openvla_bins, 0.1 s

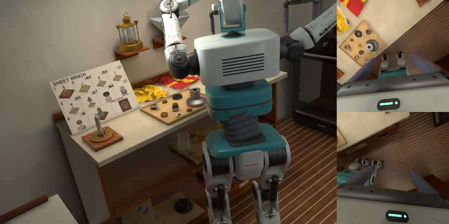R 656 -423 1651, 13 89 43, 99 -16 2, 128. L 301 -389 1696, 14 89 44, 99 -16 2, 128. Base. Camera 1648, -13 -89 -44

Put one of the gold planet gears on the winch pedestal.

128 128 128 128 128 128 255 128 128 128 128 128 128 255 128 128 139
